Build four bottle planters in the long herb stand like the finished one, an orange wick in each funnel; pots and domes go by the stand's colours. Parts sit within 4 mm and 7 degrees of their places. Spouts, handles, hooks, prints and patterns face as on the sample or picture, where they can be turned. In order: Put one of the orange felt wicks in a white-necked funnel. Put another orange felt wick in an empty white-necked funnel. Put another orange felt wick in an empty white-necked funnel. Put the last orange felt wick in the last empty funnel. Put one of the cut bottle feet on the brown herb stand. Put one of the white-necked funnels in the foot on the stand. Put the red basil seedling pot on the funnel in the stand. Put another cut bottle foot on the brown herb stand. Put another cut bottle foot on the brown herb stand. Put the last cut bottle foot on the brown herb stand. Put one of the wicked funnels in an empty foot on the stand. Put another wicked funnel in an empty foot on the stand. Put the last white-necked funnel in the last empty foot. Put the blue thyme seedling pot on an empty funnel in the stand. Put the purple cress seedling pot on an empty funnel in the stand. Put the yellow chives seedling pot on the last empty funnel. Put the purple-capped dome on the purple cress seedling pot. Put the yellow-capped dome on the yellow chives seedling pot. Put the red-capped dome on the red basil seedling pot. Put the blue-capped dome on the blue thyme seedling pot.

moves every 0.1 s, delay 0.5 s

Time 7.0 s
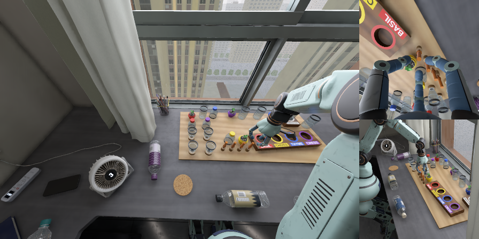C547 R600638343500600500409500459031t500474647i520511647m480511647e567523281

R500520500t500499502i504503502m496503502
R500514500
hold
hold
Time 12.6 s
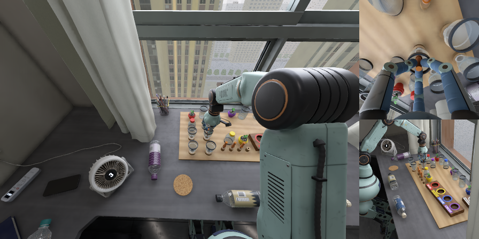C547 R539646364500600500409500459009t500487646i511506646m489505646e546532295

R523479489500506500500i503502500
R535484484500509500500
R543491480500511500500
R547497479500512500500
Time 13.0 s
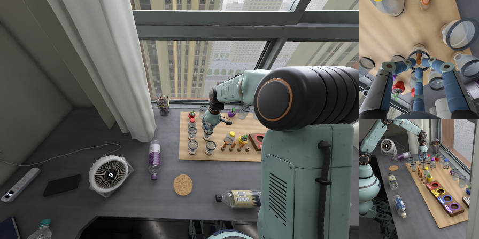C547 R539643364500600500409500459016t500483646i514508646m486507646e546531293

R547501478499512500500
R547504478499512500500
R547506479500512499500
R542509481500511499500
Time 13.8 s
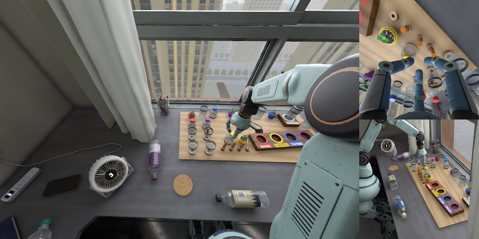C547 R572636350499600500401499487025t500479646i518510646m482510646e556522282

hold
hold
R500507500
R500514501
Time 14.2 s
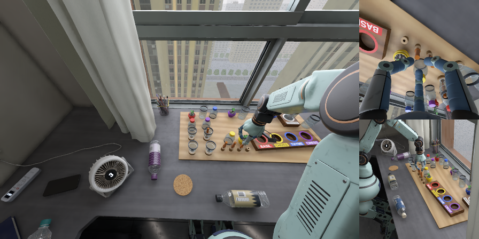C547 R585641344500600501400500499025t500479646i518510646m482510646e561522281

R500517501
R500515500
R500509500
hold
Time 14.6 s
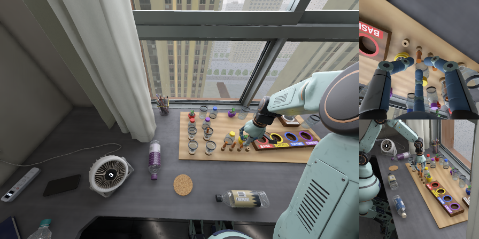C547 R586642343500600500400500500025t500479646i518510646m482510646e562522281

hold
hold
Rt500510500i492495500m508495500
Rt500502499i496498498m504498498
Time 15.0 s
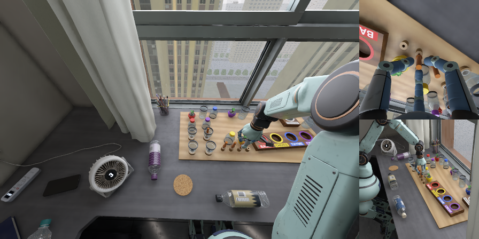C547 R586649343500600500400500500025t500479646i518510646m482510646e563525285

Rt500503500i497499500m503498500
Rt500504500i496498500m504498500
Rt500503501i498499501m502499501
Rt500504500i497498500m504498500
Rt500501499i498499499m502499499
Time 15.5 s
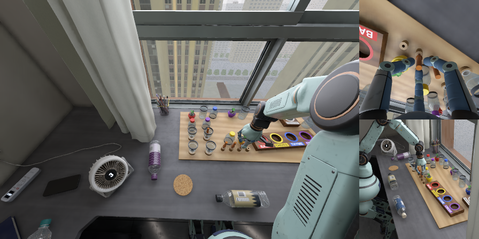C547 R586649344501600500400501500018t500484646i515508647m485508647e564525285

Rt500503498i495497497m505497497
R500497500
R500490500t500505498i494497497m505497497
R500480500i495497498m505498498
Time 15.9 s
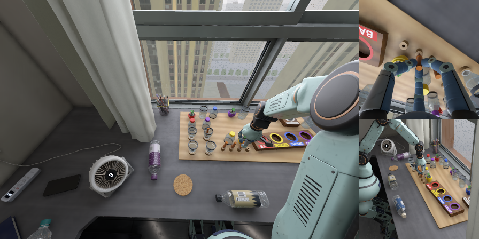C547 R586649344501600500400501500011t500486647i512507647m488507647e564525285

R500470500
R497460499
R491453499m505497498
R481455498
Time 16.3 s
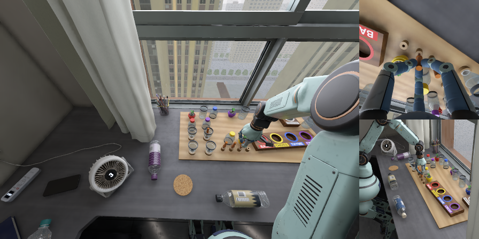C547 R586648344501600500400501500010t500487646i511506646m489506646e563525285

R469461497
R458472497499500501500
R451486496
R447495496
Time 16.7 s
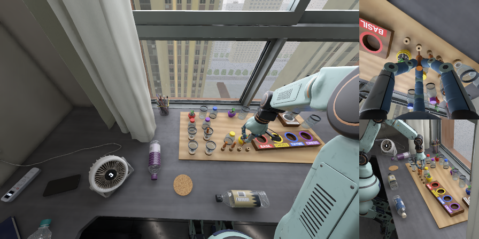C547 R585633343501600501400501500009t500488646i511507646m489506646e561520278

R446499496
R449503496
R453507497
R463510497
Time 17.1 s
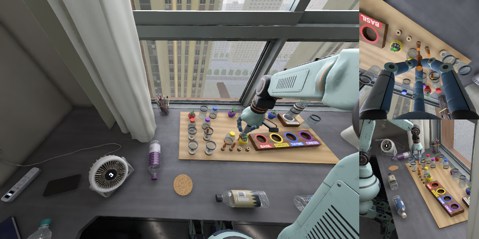C547 R571619342500600500400500500009t500487646i511507646m489506646e555514268

R477512498
R489509499
hold
R500501500
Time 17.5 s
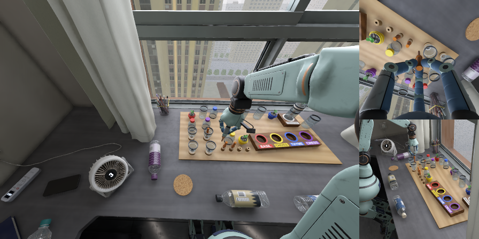C547 R548619340501600500400501500009t500487646i511507646m489506646e550513264

hold
hold
R499507500
R498515501
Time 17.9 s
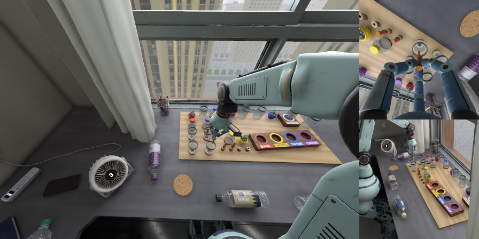C547 R539623339500600500400500500009t500487646i511507646m489506646e548513266

R499525501
R499534501
R500537500
R500535500
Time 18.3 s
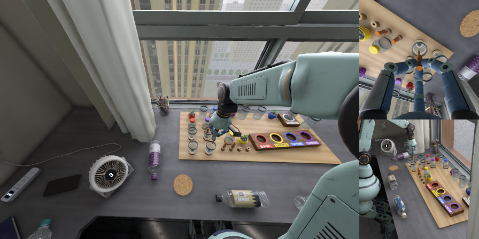C547 R539623339500600500400500500009t500487646i511507646m489506646e548513266

R500527500
R500519500
R500508500
R500502500
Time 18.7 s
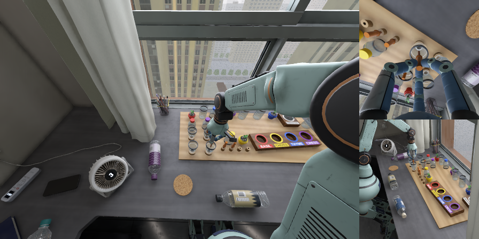C547 R539635339500600499400500500009t500487646i511507646m489506646e547516272

hold
hold
R500501500t500502500i497498499m503498499
Rt500501500i499500500m501500500
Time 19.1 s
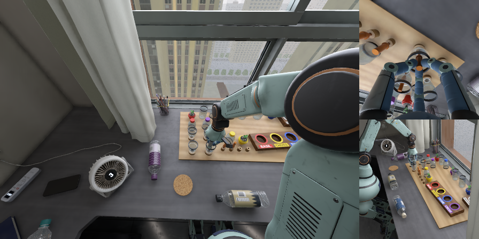C547 R539646339500600500400500500009t500487646i511507646m489506646e546520279

R500498500t500498500i502501500m498501500
R500493500t500496500i504502500m496502500
R500488500t500493499i506503499m493504499
R502485500500501500500t500494500i505503500
R507483501500505500500i503502500m496502500
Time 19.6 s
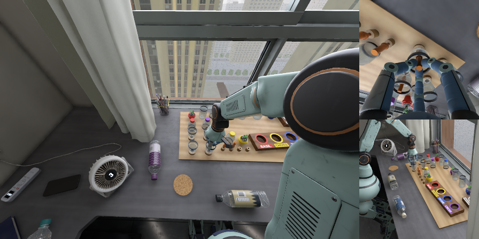C547 R539646339500600500400500500010t500487647i512507647m489506647e546520280

R512484502500510500500
R517489503500514500500
R520494504500516500500
R522499504500517500500
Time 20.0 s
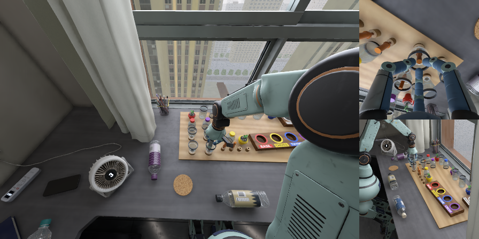C547 R539642339500600500400500500020t500482646i516509646m485509646e546519278

R522502504500518500500
R522504504500518500500
R522505504500517499500
R520507504500515499500
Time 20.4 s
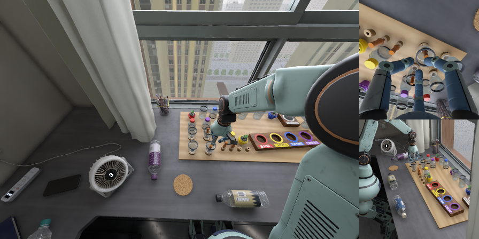C547 R545637340500600500401500517025t500480646i518510646m482510646e548517274

R517508503500513500500
R513507503500510500500
R509507502500507500500
hold
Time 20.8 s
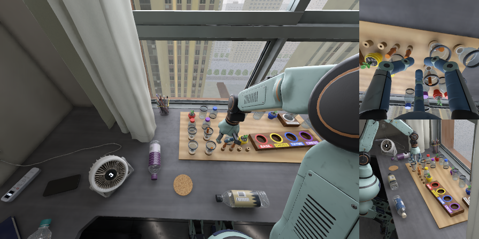C547 R554638342499600500409499542025t500479646i518510646m482510646e551518276

hold
R500500500
hold
R500501500
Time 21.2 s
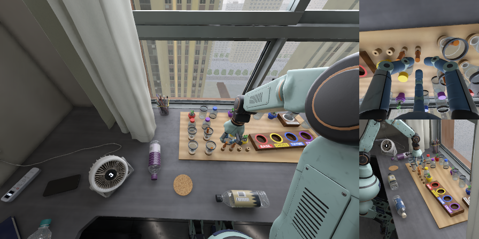C547 R561641344500600500418500557025t500479646i518510646m482510646e553520279

R500507500
R500514500
R500517500500501500500
R500516500
R500509500
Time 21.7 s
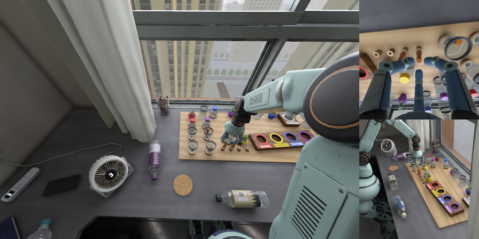C547 R561642344500600500419500559025t500479646i518510646m482510646e554520280

hold
hold
hold
Rt500510500i496498500m509495500
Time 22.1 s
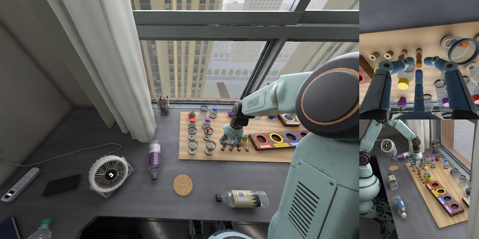C547 R561647344500600500419500559025t500479646i518510646m482510646e554522283

hold
Rt500505500i496497500m505498500
Rt500503500i496497500m504498500
Ri496497500
Rt500501499i499500499m501499499
Rt500504498i495498497m505497497
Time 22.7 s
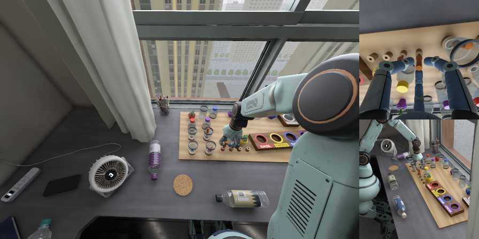C547 R561649344500600500419500559023t500481647i517510647m483509647e554523284

Ri494497496m506497496
R500497500
R500490500
R499481500t500503499i496498499m504498499
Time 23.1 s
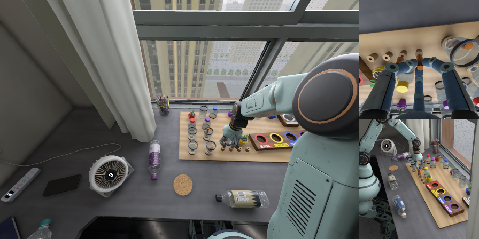C547 R561649344500600500419500559010t500488647i513507647m489506647e554523284

R499471500
R494463500m504498498
R487457499i496497498
R477457498
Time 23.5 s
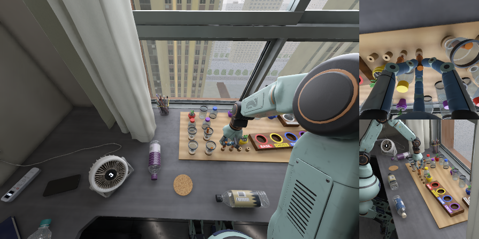C547 R561649344500600500419500559009t500489646i513507646m490506646e554523284

R467464497t500503498m505498497
R457474497t500504498i495497497
R452484497m506498497
R449491497m505498498
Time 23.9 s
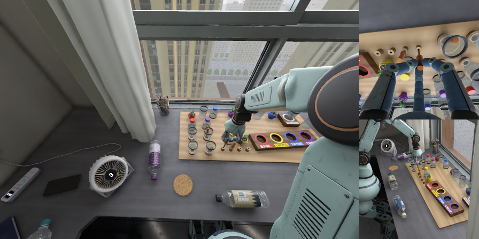C547 R560637344500600500419500559009t500489647i513507647m490506647e553519277

R449497496
R451502496
R456505496
R465508497
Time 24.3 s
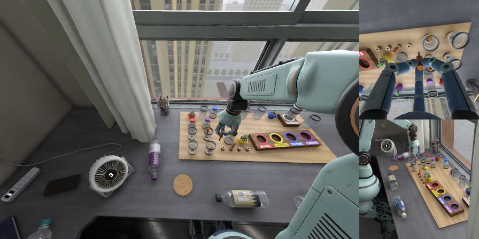C547 R547621342500600500419500559009t500489646i513507647m490506646e549514268

R477511499
R488509500
hold
hold
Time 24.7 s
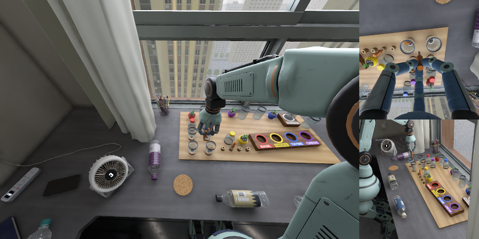C547 R525619340500600500419500559009t500489646i513507646m490506646e545514267

hold
R501507501
R501515501
R501526501
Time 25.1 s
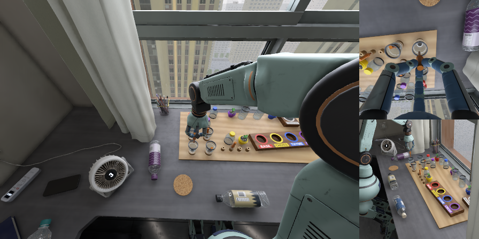C547 R514623339500600500419500559009t500489646i513507646m490506646e541515270

R501534501
R500537500
R500535500
R500527500
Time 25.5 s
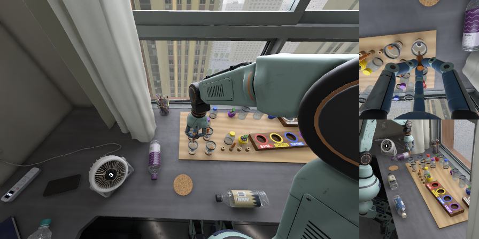C547 R514624340500600500419500559009t500489646i513507646m490506646e541516271

R500518500
R500509500
hold
hold
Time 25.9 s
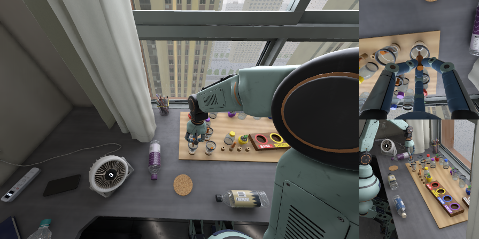C547 R514637340500600500419500559009t500489646i513507646m490506646e539519277

hold
R500501499t500502499i497499499m503498499
Rt500501500i499500500m501500500
R500498500t500498500i502501500m498501500
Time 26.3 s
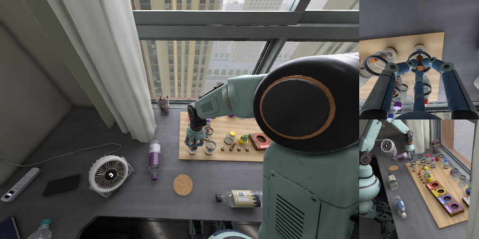C547 R514646340500600500419500559009t500489646i513507646m490506646e538522282

R500494500t500496500i504502500m496502500
R500489500t500491500i507503500m493504500
R502485500i505503500
R512480501500503500500t500495500i501501500
R523479501500506500500m498501500
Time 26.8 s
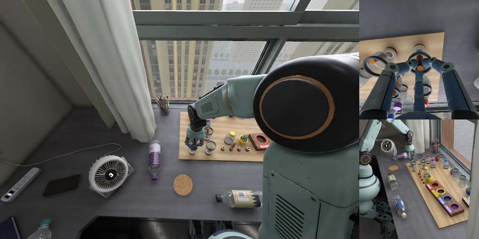C547 R514646340500600500419500559010t500489646i513507647m490506647e538522282

R536483502500509500500
R545490502500511499500
R550496502500512499500
R550499503500513500500
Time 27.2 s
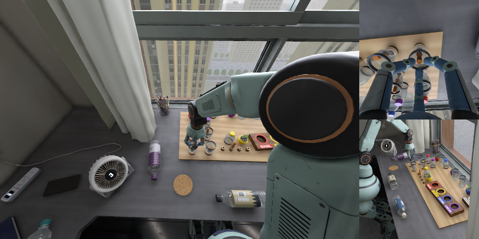C547 R515642340500600500419500559023t500481647i519510647m484509647e538521279

R550501503500513500500
R551503503500513499500
R550505502500512499500
R548507502500512499500
